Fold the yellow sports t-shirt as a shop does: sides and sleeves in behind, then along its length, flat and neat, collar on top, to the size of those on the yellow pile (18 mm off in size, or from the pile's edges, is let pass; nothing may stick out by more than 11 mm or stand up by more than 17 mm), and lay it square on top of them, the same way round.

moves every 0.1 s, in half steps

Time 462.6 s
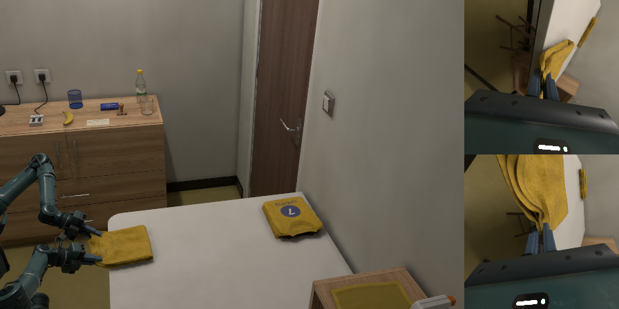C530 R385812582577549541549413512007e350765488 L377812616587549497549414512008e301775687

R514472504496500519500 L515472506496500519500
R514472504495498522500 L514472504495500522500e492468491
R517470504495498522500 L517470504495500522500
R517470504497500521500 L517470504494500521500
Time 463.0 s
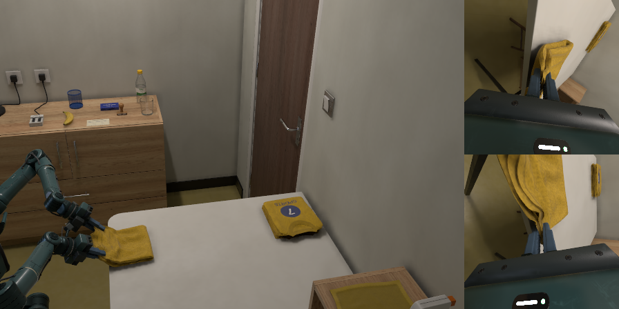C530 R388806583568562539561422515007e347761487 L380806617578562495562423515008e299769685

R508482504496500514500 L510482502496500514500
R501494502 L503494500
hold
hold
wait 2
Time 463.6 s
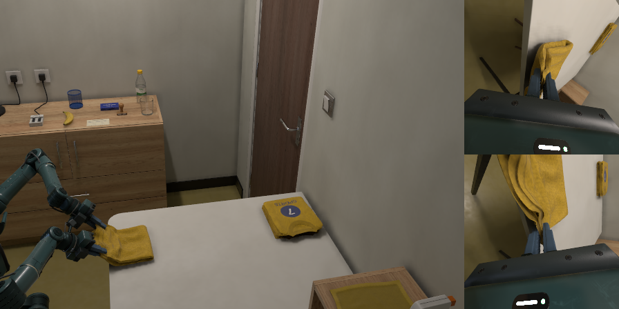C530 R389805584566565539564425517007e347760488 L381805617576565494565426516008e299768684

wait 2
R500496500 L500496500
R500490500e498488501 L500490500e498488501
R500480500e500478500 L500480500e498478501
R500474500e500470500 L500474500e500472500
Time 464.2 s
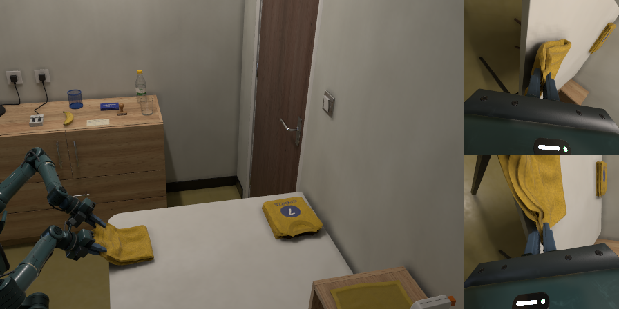C530 R389802584566565538564425517007e346758488 L381802617576565494565426516008e299766684

R500468500e500466500 L500468500e500468500
R500460500e500460500 L500460500e500462500
R500452500e499456498 L500452500e498456501
R500446500e497454500 L500446500e497452500
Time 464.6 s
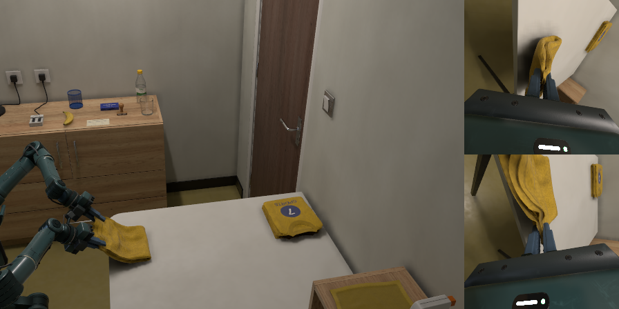C530 R389794584566565539564425517007e346750488 L381794617576565494565426516008e299758684

R500450500e499456498 L500452500e497456500
R500460500e500460500 L500460500e500460500
R500462500e500460500 L500462500e500460500
R500462500e500462500 L500460500e500460500
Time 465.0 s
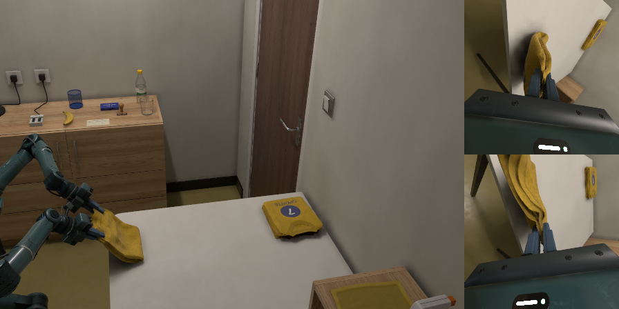C530 R389784584566565538564425517007e346741488 L381784617576565494565426516008e299749684

R500460500e500462500 L500460500e500460500
R500462500e500462500 L500462500e500462500
R500464500e500462500 L500464500e500464500
R500462500e500462500 L500464500e500462500
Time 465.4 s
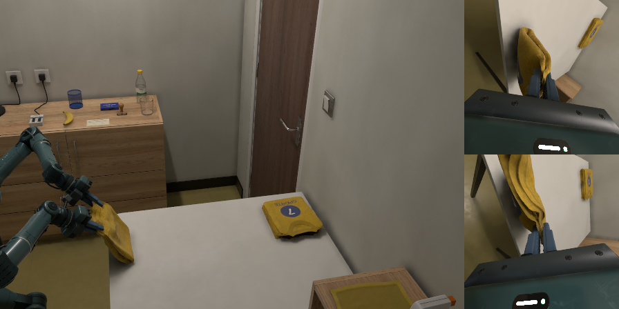C530 R389777584566565538564425517007e346732488 L381777617576565494565426516008e299740684

R500462500e502462499 L500462500e500462500
R500462500e502460499 L500462500e500460500
R500458500e500458500 L500458500e500458500
R500458500e499458498 L500458500e498460501
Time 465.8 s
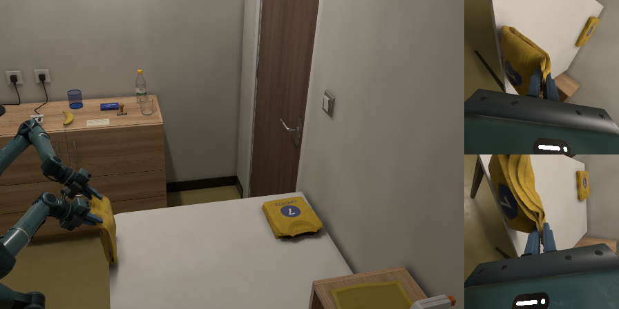C530 R389767584566565538564425517007e346724488 L381768617576565494565426516008e299732684

R500460500e499460498 L500458500e498460501
R500462500e500462500 L500460500e500462500
R500464500e502462499 L500464500e500462500
R500460500e500460500 L499462498e500460500
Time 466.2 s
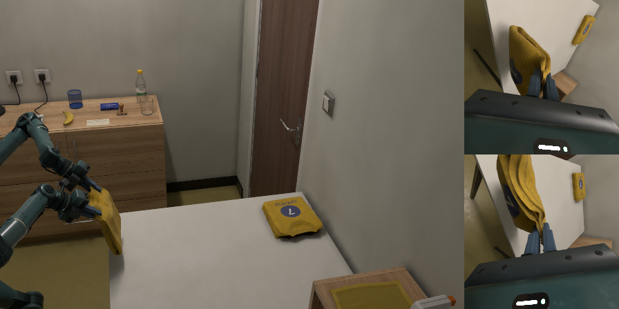C530 R389759584566565539564425517007e346715488 L381759617576565494565426516008e299723684

R500460500e500460500 L499462498e500460500
R500460500e500460500 L500460500e498460501
R500462500e502462499 L500462500e498462501
R500464500e502462499 L500464500e498462501
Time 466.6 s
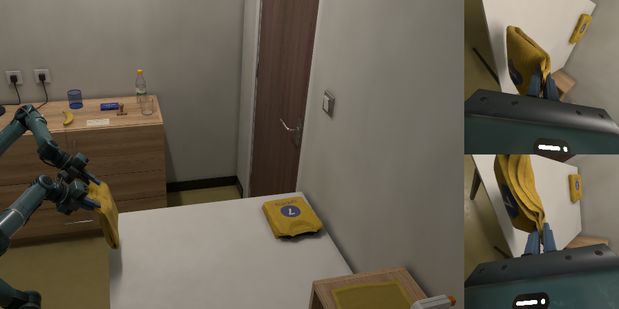C530 R389751584566565538564425517007e346707488 L381751617576565494565426516008e299715684

R500460500e500460500 L500460500e498460501
R499460498e499460498 L500458500e498460501
R500462500e500462500 L500462500e500462500
R500460500e500460500 L500460500e500462500
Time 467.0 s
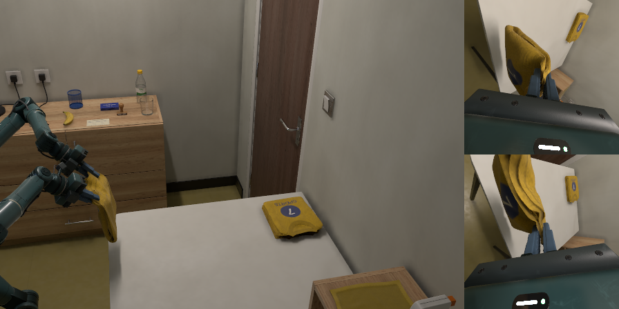C530 R389743584566565538564425517007e346699488 L381743617576565494565426516008e299707684

R500462500e500460500 L500462500e501462502
R500462500e500460500 L500462500e498460501
R500460500e500460500 L500460500e498460501
R500460500e500462500 L500460500e498460501
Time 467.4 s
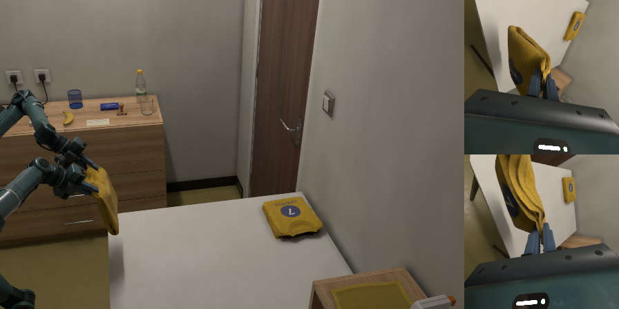C530 R389735584566565538564425517007e346690488 L381735617576565494565426516008e299698684

R500460500e500460500 L500460500e500462500
R500464500e502462499 L500464500e501462502
R500470500e503462500 L500470500e501462502
R500478500e503470500 L500478500e501470502
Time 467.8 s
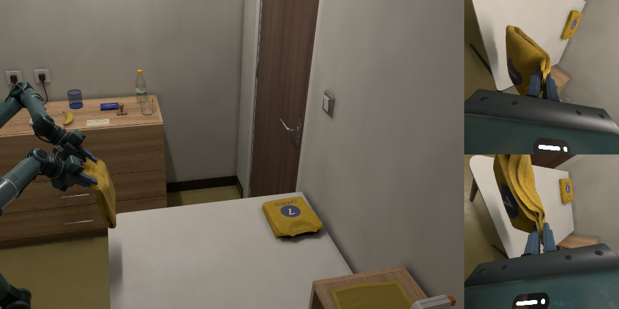C530 R389726584566565538564425516007e346682488 L381726617576565494565426516008e299690684

R500486500e502482499 L500486500e500484503
Le498494501
hold
hold
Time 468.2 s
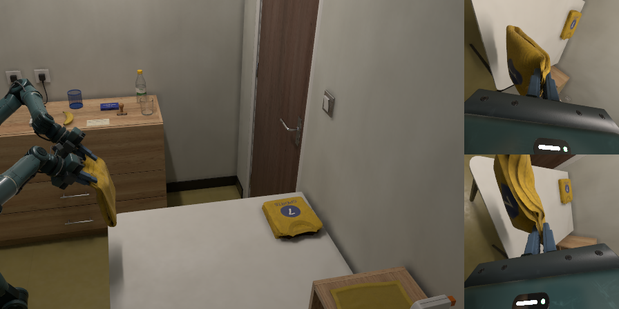C530 R389725584566565538564425517007e347680488 L381725617576565494565426516008e299688684

hold
hold
hold
hold
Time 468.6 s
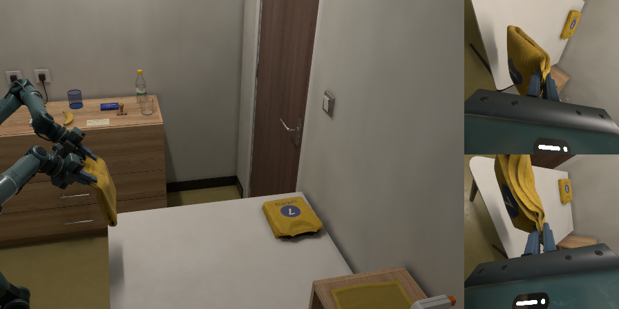C530 R389725584566565538564425517007e347680488 L381725617576565494565426516008e299688684

hold
R495502512502502512500 L498502513499502511500
R489504525501502523500 L493506526500502521500
R486508533501502526500 L493508535498502525500
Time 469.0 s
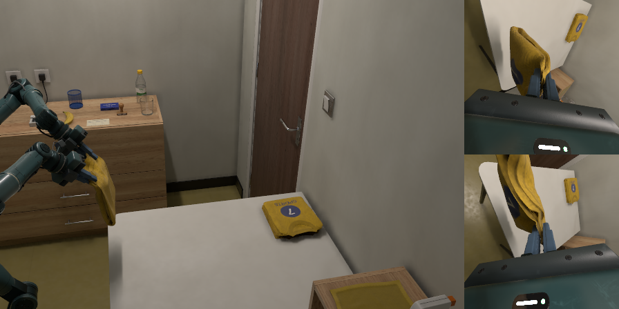C530 R388725587559571538572432515007e347680491 L380726621569572493572432515008e298688685

R484508534501502526500 L491510536498504525500
R486510533499502524500 L493510535498504525500
R487510534499502527500 L491512536499502524500
R486510536501502526500 L493514538499502524500
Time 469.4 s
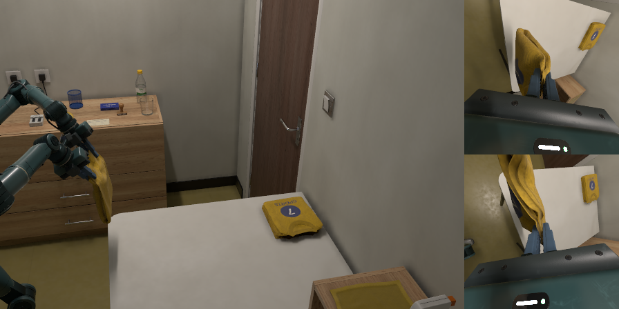C530 R385728594545581537584447514007e350680498 L378728628555583491583446514008e297690687

R484512537501504526500 L491514539499502527500
R484512537501504526500 L492512541499502527500
R485512538501502526500e511504543 L492512541499504524500
R485512541501504526500 L491516542502504524500
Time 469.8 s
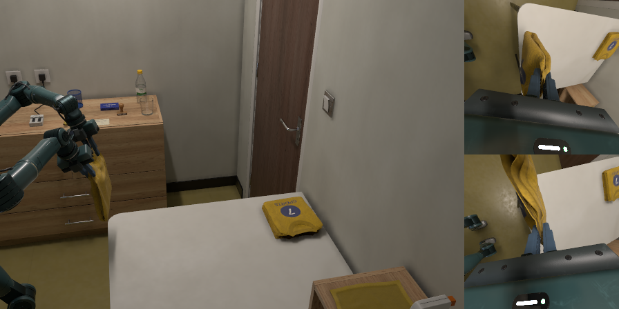C530 R382730602530588536592463512007e353682507 L377731637538592489592463512007e297692688

R482516544503506526500 L491518545506506526500
R482518544503506526500 L491520545506506526500
R484520543503506526500 L490520547506506526500
R480520548503506526500 L489522549506506526500e512500493
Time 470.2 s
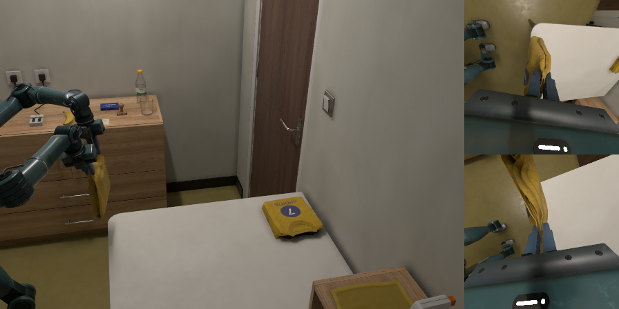C530 R378734612515592536598482507007e355685517 L375735647520598492598481507007e299693688

R479520549505506525500 L489522549506506526500e514500491
R480520548503508526500 L490520550506506526500e515504490
R482520547503508526500 L490522550506506526500e517504489
R482520547503506526500 L490522547506506526500e517506489
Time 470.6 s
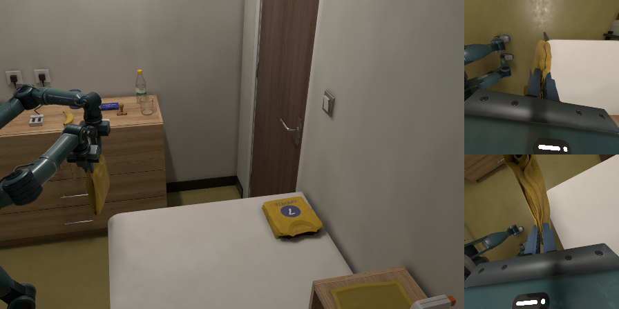C530 R373739622499592538600500502007e357691527 L373740657500600495600500502007e302694686

R482520547504506523500 L490520547506506526500
R482520547504508520500 L490520547508506522500
R482518547505508519500 L490518547509506516500
R482516547506508516500 L491518545507508515500
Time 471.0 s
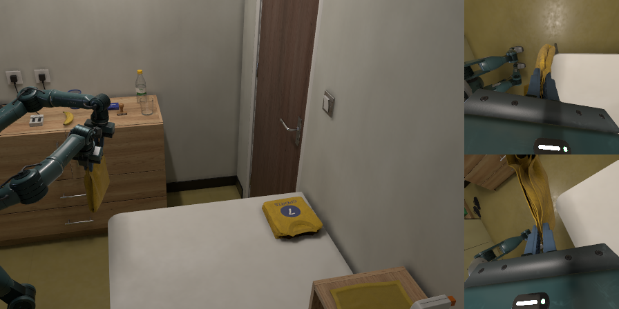C530 R370743632487590541599515497007e357697536 L371744668486599501599514497007e305696684

R482516544507508515500 L491516545507508515500
R484516543506508513500 L491516545507508515500
R484516543507508515500 L491516542507508515500
R482514544506508516500 L491516542507508515500
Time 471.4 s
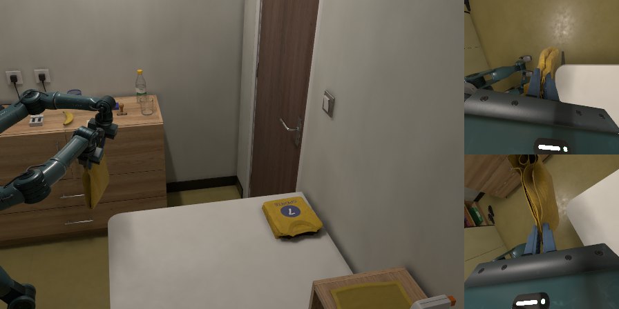C530 R366746641480587546596526492007e356702543 L369748677475597507596525492007e308698682

R485514541504508515500 L492514541507508515500
R491508526504506507500 L495508525505506509500
R495502510503502503500 L498504510
hold
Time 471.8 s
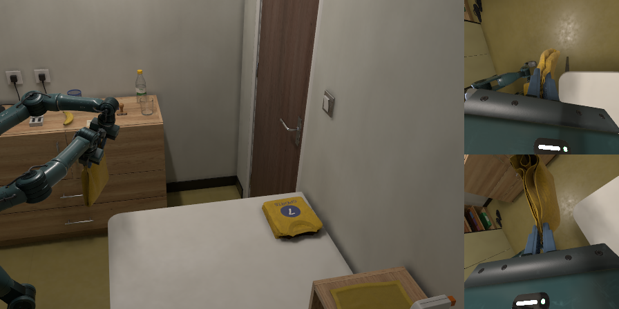C530 R364748646477585548594531490007e355705547 L368750681470595510595531490007e309699681

hold
hold
hold
hold
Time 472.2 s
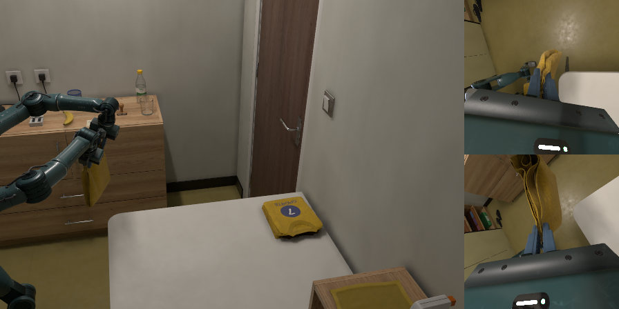C530 R364748646477585548594531490007e355705547 L368750681470595510595531490007e309699681

L500500500498500501500
hold
hold
hold
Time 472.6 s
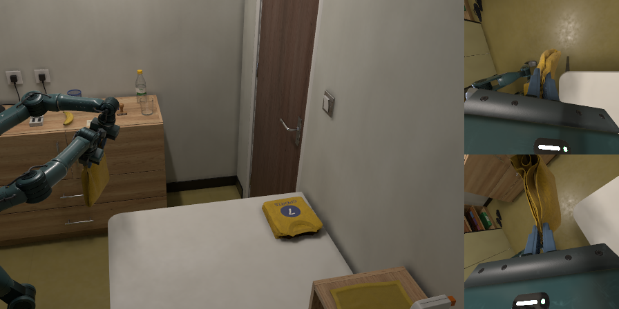C530 R364748646477585548594531490007e355705547 L368750681470595509595531490007e310699681

hold
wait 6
B500502499
B501504497
B501506495
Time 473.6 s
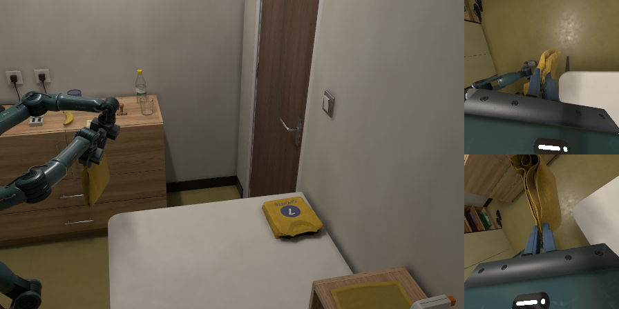C530 R364748646478585548594531490007e355705548 L368750681470595510595531490007e310699682

L500500500 B502508494
B502510493
B503512492
B503514490
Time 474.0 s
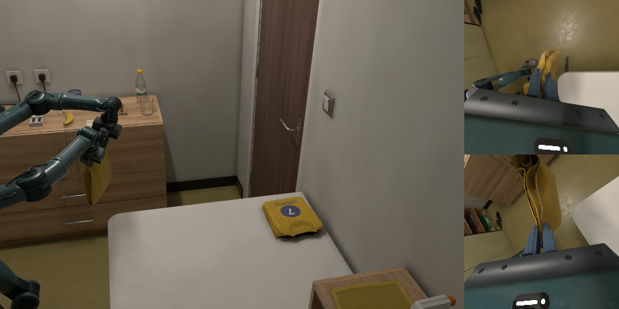C530 R365748648478585549594531488007e355705550 L370750683470595510594531488007e312699685

B503516488
B504517487
R500500500 B504519486
B505521484
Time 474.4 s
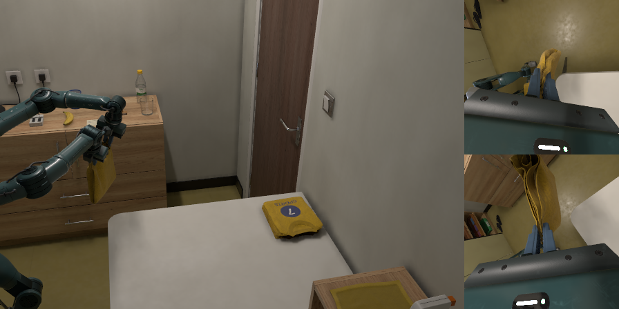C530 R368748652480585550594531484007e354705554 L375750686471595511594531484007e316699690

B505524483
B505525482
B506527481
B507528479
